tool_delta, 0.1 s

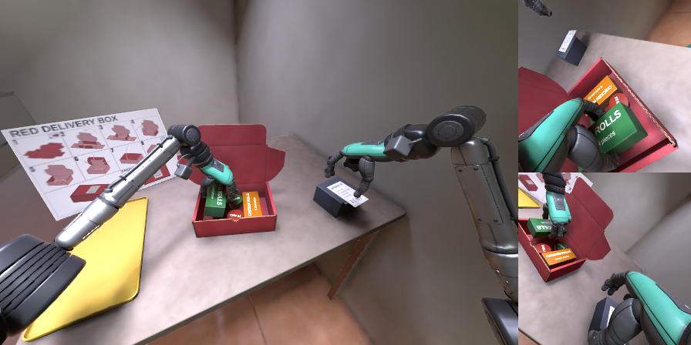R 224 266 353, -5 100 8, -50 -9 86, 70, tips 15 4 124, 24 89 125, 6 89 125, -10 41 66, -21 39 60. L -125 380 412, -27 96 10, -96 -25 -14, 53, tips 15 -12 125, 24 -79 125, 6 -79 125, -10 -43 56, -22 -42 51. Base. Head -10 26. Camera 1287, 2 56 83, 100 -3 0

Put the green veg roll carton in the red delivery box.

R500500500500500500501t500500500i500500500r500500500l500500500 L502496515498500500485t501485499i500508499m500507498r500500500l501500500 B500500500 E501501
